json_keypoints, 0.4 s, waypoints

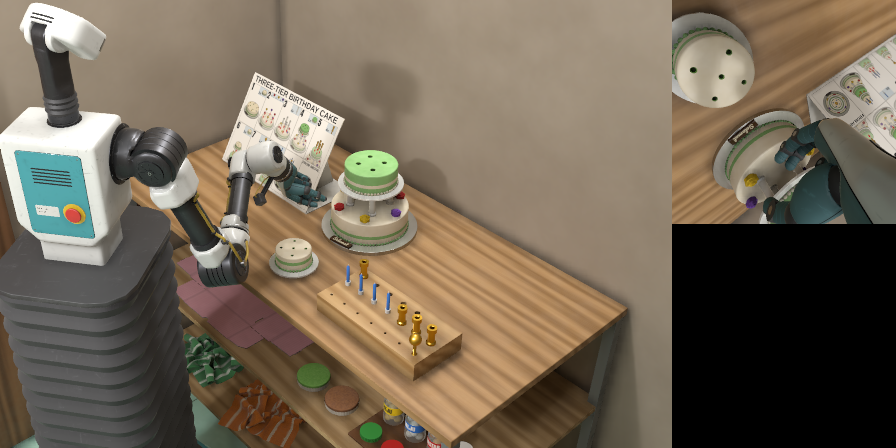R 446 -425 186, 21 -85 -49, 60 50 -62, 38, tips 15 20 124, 24 73 126, 6 73 125, -10 41 66, -22 39 60. Base. Camera -1449 -818 1443, 81 15 -57, 18 -98 0
{"arm": {"points": [421.1, -322.8, 244.3, 428.7, -439.2, 203.9, 463.4, -409.9, 167.7], "thumb": [14.8, 20.2, 124.4], "index": [23.5, 73.2, 125.6], "middle": [6.3, 73.3, 125.2], "ring": [-9.8, 40.5, 66.3], "little": [-21.6, 39.2, 59.8]}, "base": [0.0, 0.0, 0.000]}

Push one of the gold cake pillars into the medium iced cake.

{"arm": {"points": [421.9, -323.3, 243.9, 429.7, -439.5, 203.2, 464.2, -410.2, 167.3], "thumb": [14.9, 20.5, 124.6], "index": [23.5, 73.4, 125.6], "middle": [6.3, 73.4, 125.2], "ring": [-9.8, 40.8, 66.3], "little": [-20.9, 39.1, 59.7]}, "base": [55.5, 13.9, -0.232]}
